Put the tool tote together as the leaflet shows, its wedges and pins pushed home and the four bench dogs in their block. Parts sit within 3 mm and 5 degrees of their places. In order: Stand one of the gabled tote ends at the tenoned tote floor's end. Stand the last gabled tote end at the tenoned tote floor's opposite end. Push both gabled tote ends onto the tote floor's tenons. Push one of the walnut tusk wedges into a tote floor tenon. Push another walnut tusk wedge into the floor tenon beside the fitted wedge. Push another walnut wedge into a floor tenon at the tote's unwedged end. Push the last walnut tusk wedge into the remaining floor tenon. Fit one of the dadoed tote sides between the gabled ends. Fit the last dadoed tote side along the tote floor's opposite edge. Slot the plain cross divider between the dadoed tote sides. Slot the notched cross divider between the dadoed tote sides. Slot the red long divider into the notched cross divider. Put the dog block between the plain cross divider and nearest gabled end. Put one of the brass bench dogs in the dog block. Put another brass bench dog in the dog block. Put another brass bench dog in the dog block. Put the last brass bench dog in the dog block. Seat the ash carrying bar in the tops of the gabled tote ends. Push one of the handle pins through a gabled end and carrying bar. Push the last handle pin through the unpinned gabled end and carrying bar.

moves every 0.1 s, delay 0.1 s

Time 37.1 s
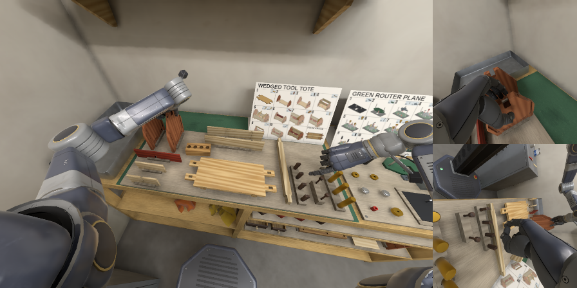C549 R603619327497587549407516466000t533578594i529610621m505540564r490537559l478538554e623589242 L446607389506591540597505475040t515481624i521425625m504426625r488425622l472423609e410575312 E509549

L499510499
hold
hold
Lt500496500i500503500m500503500r500504500l500505500
Lt500495500i500504500m500504500r500505500l500506500
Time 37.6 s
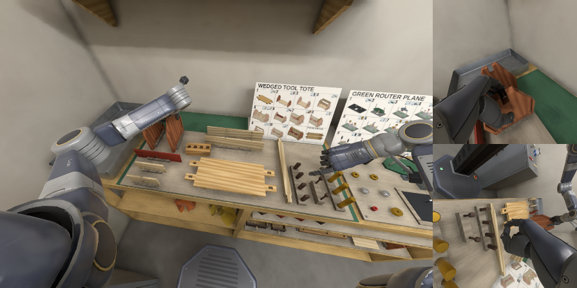C549 R603619327497587549407516466000t533578594i529610621m505540564r490537559l478538554e623589242 L446611389506591540597505475040t515481624i521425625m504426625r488425622l472423609e410578311 E509549

Lt500495500i500504500r500505500l500506500
Lt500496500i500504500m500504500r500505500l500506500
Lt500496500i500504500m500504500r500505500l500505500
Lt500496500i500504500m500504500r500505500l500505500
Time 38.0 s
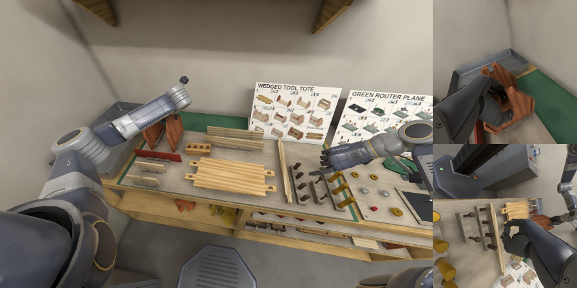C549 R603619327497587549407516466000t533578594i529610621m505540564r490537559l478538554e623589242 L446611389506591540597505475029t515475624i521431625m504431625r488432622l472431609e410578311 E509549

Lt500496500i500504500m500504500r500505500l500505500
Lt500496500i500504500m500504500r500505500l500505500
Lt500496500i500504500m500504500r500505500l501505500
Lt500496500i500504500m500504500r500505500l501505500
